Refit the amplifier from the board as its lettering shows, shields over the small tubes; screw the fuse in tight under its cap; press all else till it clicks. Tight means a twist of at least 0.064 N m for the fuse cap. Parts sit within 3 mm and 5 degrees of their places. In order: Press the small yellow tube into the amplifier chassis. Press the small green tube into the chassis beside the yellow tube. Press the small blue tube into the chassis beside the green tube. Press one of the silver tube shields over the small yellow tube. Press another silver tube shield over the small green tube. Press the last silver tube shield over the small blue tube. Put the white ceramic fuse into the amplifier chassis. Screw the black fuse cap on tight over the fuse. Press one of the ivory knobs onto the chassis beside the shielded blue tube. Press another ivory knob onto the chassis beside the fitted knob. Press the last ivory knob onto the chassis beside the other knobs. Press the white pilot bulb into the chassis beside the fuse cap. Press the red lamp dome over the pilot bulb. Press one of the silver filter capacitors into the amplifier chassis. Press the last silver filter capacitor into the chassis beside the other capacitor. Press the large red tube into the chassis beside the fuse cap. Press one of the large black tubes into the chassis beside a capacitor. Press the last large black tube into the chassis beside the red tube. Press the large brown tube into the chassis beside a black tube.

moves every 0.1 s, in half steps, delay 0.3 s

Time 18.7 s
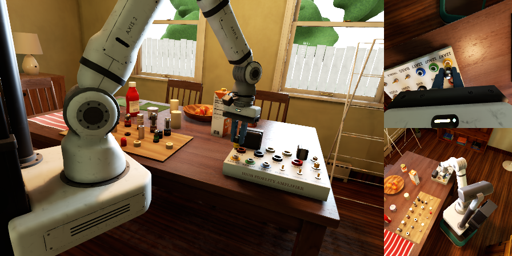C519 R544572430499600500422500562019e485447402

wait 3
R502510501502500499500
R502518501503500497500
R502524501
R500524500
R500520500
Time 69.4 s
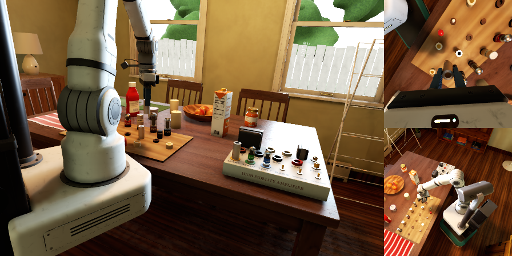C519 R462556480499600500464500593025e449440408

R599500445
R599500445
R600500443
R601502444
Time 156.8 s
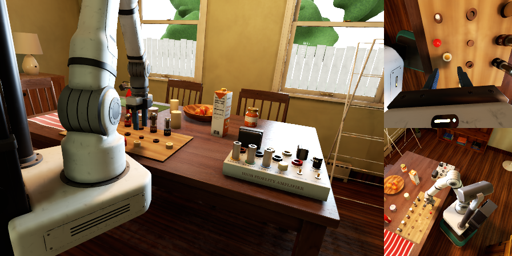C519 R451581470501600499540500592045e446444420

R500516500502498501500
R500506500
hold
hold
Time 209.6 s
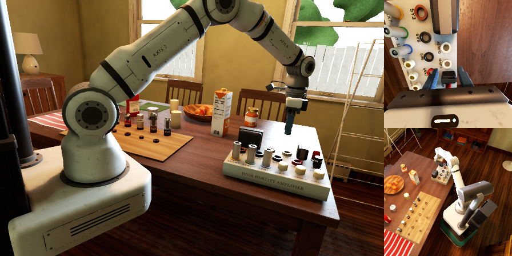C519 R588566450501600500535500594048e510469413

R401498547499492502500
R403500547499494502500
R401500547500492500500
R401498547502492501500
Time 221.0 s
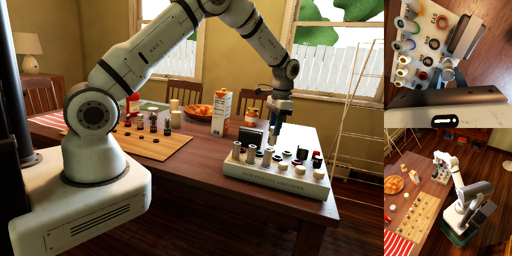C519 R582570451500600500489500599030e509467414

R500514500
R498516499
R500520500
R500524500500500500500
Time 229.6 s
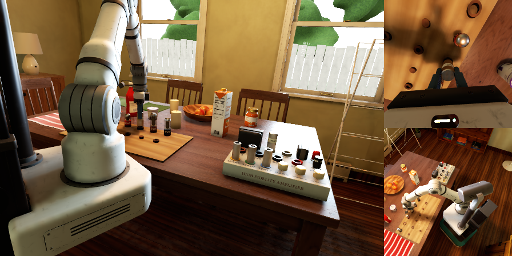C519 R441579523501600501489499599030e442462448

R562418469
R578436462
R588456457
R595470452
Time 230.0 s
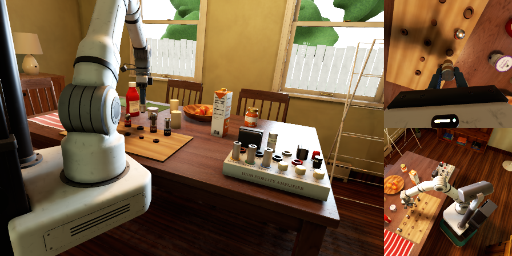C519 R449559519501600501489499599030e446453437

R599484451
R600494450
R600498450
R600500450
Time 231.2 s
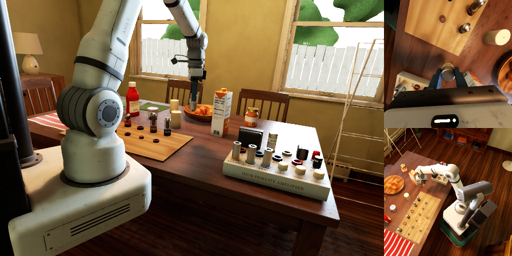C519 R511550488500600501489499599030e468446418

R599500451
R599500451
R602498450
R600500450
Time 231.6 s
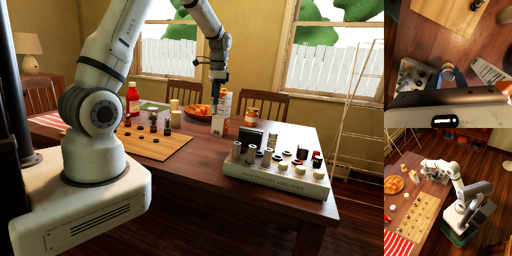C519 R532550477500600500489500599030e477448416

R600500450
R599500451
R600500450
R600500450
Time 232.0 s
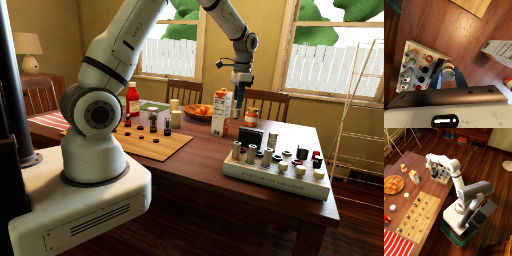C519 R554550466501600500489500599030e488452414

R602500450
R599504451
R592524456
R580546461
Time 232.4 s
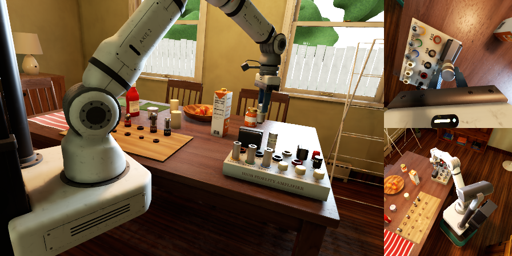C519 R575550455500600500489500599030e501460412

R553564472
R526570486
R507556496
R502538499
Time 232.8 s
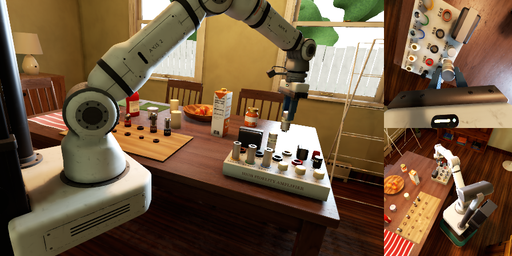C519 R594557446500600500489500599030e513470411

R500518500
hold
hold
hold
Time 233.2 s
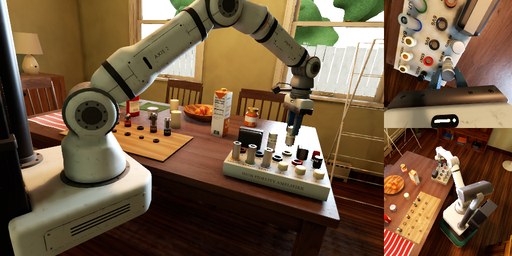C519 R596567445501600500489500599030e516474412

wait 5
R498506499
R499514498
R499518498
R500518500
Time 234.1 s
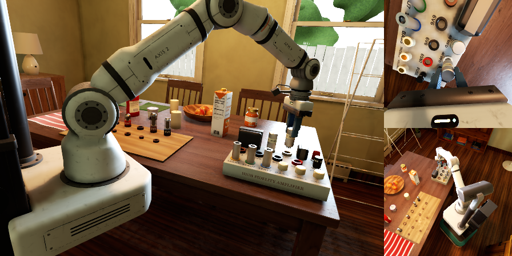C519 R596568445501600500489500599030e516474412

R500514500
R500512500
R500514500
R498518499
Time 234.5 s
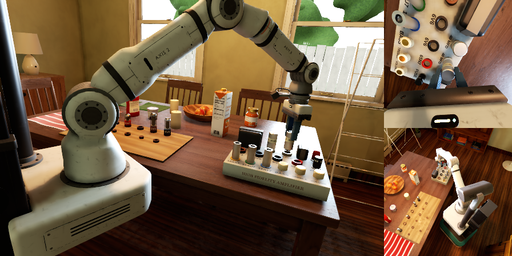C519 R596572445501600500489500599030e517475412

R498522499
R500524500
R500526500
R500524500
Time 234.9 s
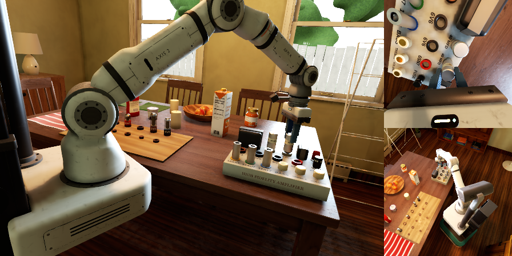C519 R596573445502600500489500599030e517476412

hold
hold
R498508499
R498498499
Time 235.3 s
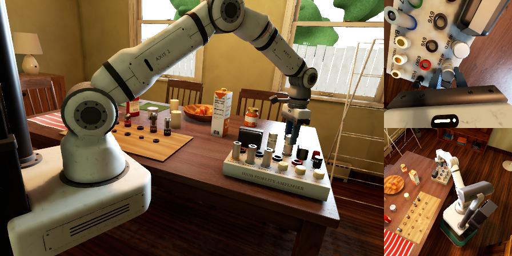C519 R596575445501600500489500599030e518476413

R498496499
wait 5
R498500499499500502512
hold
hold
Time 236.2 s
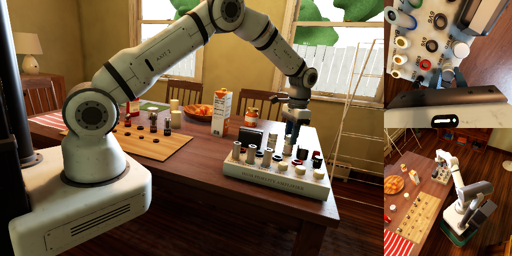C519 R596575445501600500489500599030e517476413

hold
hold
hold
R500486500
R500472500
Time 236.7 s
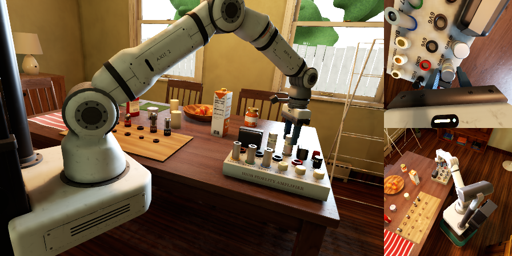C519 R596575445501600500489500599042e518476413

R500460500
R496458501500500500503
R467466514
R434478530500498500500
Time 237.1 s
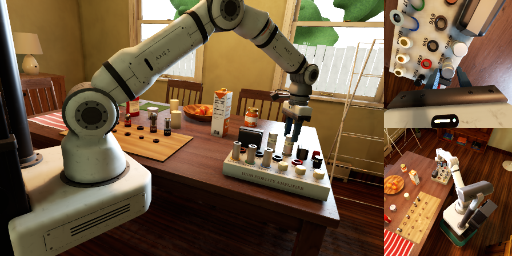C519 R596570445501600500489500599042e516474412

R412486543
R405490548500496500500
R401494549
R401496549500496500500
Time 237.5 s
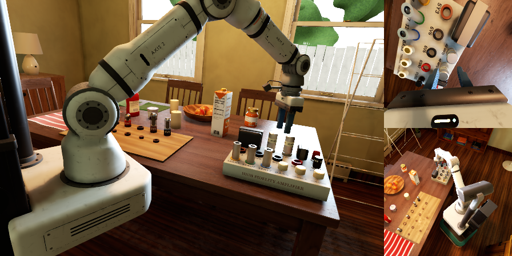C519 R584564451501600500488500599045e508466413

R401498547500496500500
R401498547501496502500
R401498549501496502500
R401498549500494500500
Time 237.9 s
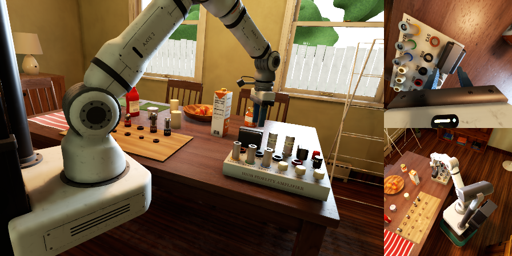C519 R563564461502600500485500599045e495458416

R401498549500494500500
R401498549499496502500
R401498547499496502500
R401500549501494502500
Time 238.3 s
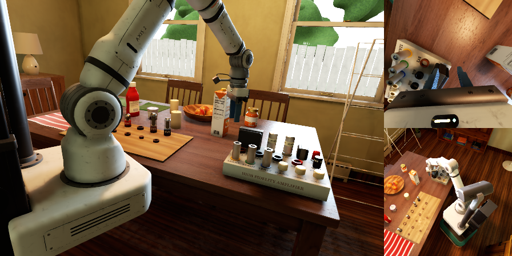C519 R542563472502600500481500598045e484453419

R401498549502494501500
R401498549500494500500
R401500549499494502500
R403500549499494502500
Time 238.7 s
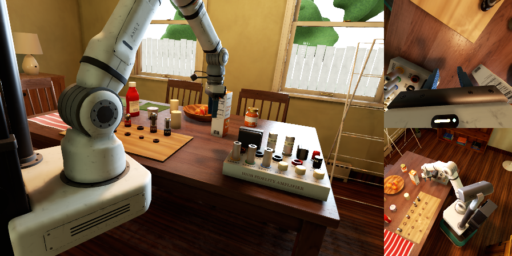C519 R520563482501600500478500598045e474450422

R403500547
R401500549502496501500
R401500549502494501500
R401500549501494502500
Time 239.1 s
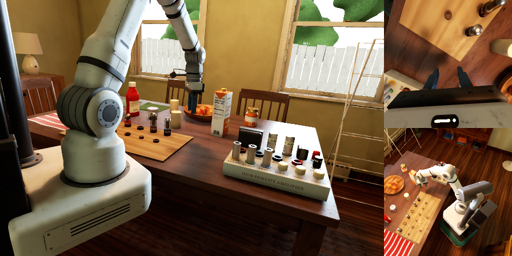C519 R499563493501600500474500597045e465449426

R401502549499494502500
R401504549
R401504547500496500500
R403504547502494501500
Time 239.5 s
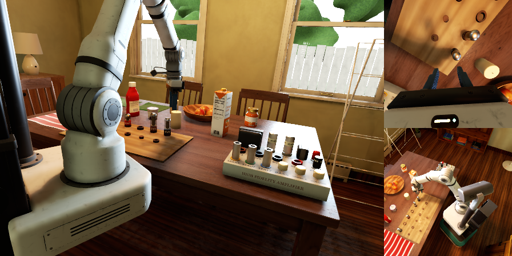C519 R478563504501600500470500595045e457450431

R403506549
R401510549501496502500
R401512549499496502500
R403514547499496502500
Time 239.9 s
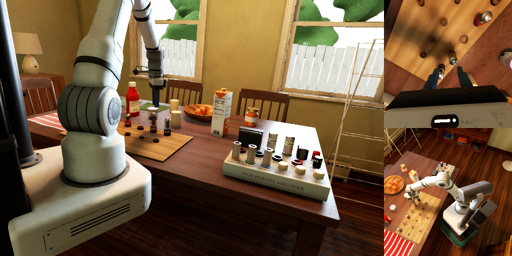C519 R457564514501600501467500594045e449453437

R403518547
R408524544502496501500
R422536538
R443544529
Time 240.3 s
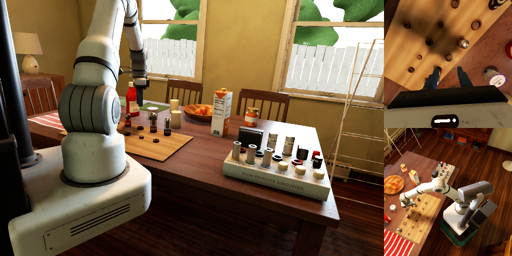C519 R436568525500600500465500594045e440460446

R471540515
R491532504
R500518500
hold
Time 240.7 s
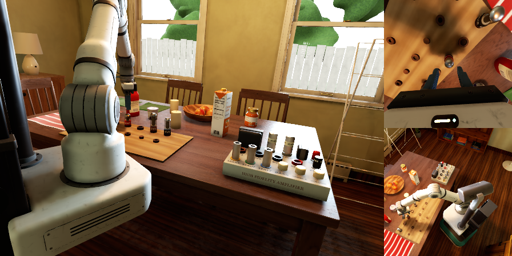C519 R423576531501600501463500593045e433467453

hold
hold
hold
hold
hold
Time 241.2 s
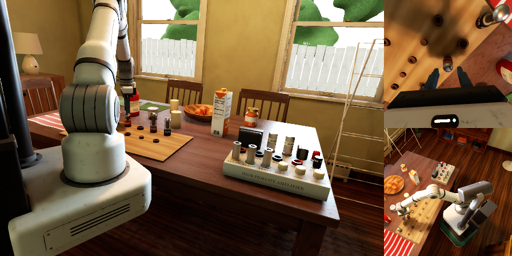C519 R423578531500600501463499593045e433468454

R500510500
R500522500
R500536500
R500544500
R500536500
R500524500
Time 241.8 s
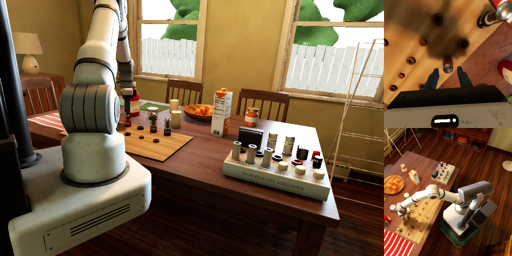C519 R423583531500600501463499593045e433470455

R501510498
hold
hold
R500500500500500500460
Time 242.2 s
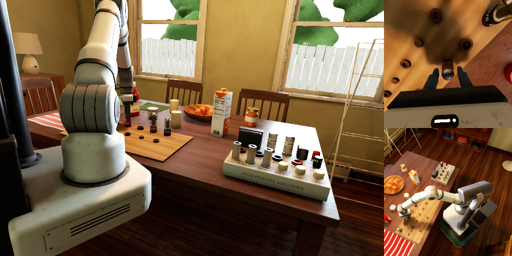C519 R423588531500600501463499593045e433472458

R500500500500500500460
R500500500500500500460
R500498500500500500466
hold
hold
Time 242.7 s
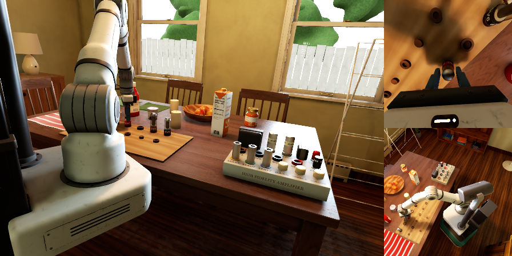C519 R423588531500600501463499593030e433472458

R500500500
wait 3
R500482500
R502462499
R510436492
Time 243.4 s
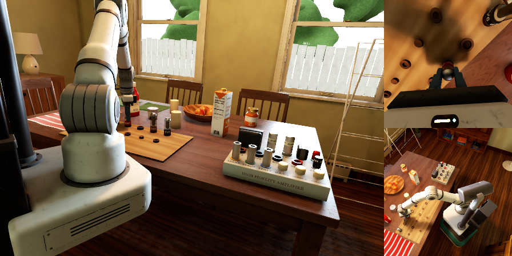C519 R423588531500600501463499593028e433472458

R525420484
R546418473
R566430461
R580446453
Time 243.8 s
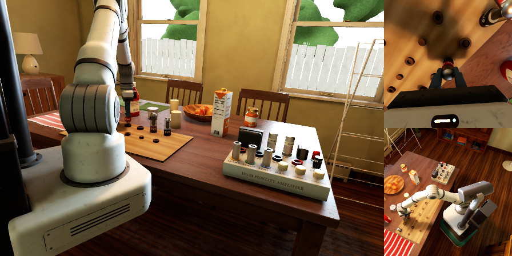C519 R425579530500600501463499593028e435466452

R585456450
R588466448
R590472447
R593478446
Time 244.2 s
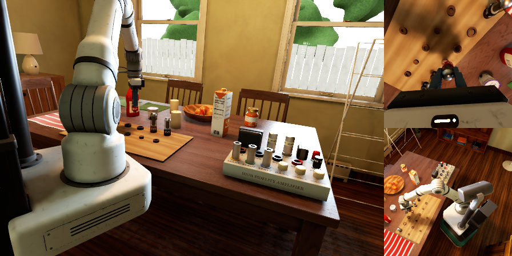C519 R440565521500600501463499593028e442455440

R595482446
R595486446
R593488444
R593490444
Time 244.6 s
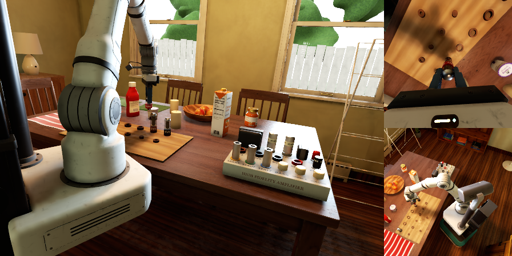C519 R459559510500600501463499593028e450449431

R593492444
R595496446
R595496446
R595498446
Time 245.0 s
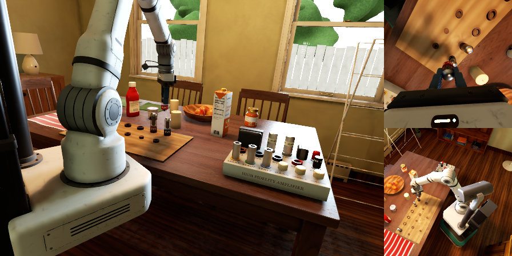C519 R479557497500600501463499593028e457446422

R595498444
R595500444
R593500446
R593500446
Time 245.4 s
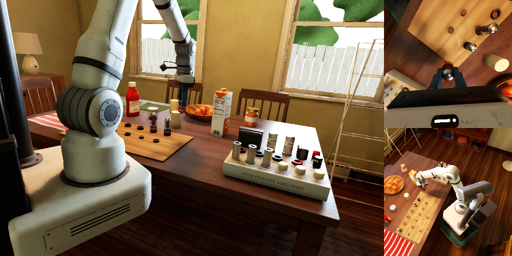C519 R499556485500600501463499593028e464445417

R595500444
R595498444
R595498446
R593500446
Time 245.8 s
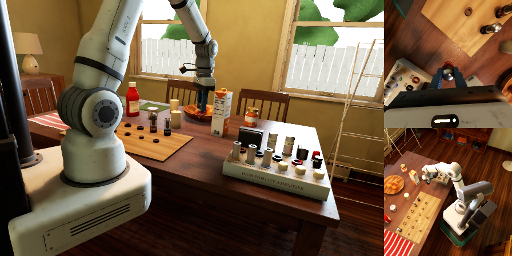C519 R519556473500600501463499593028e471445413

R595502444
R595500446499500498500
R593500446
R593498446
